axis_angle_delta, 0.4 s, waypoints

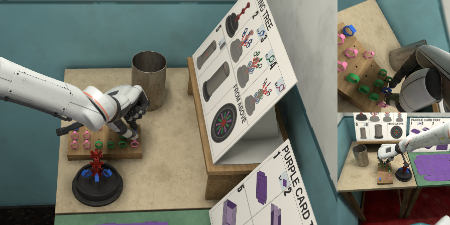R 708 -3 61, 43 -16 -89, 51 86 10, 2, tips 21 49 177, 22 84 178, 9 62 105, -14 57 93, -30 55 85. Base. Camera 134 -906 1157, 44 57 -69, 83 -56 6

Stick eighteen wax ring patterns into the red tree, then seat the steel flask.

position: 0.0 0.0 -0.2; rotation: -0.27 -0.95 -0.17 0.1; gripper: 0.2; thumb: 0.0 0.0 0.0; index: 0.0 -0.1 -0.1; middle: 0.0 0.0 0.0; ring: 0.0 0.0 -0.1; little: 0.0 0.0 0.0
base: 0.0 0.0 0.0
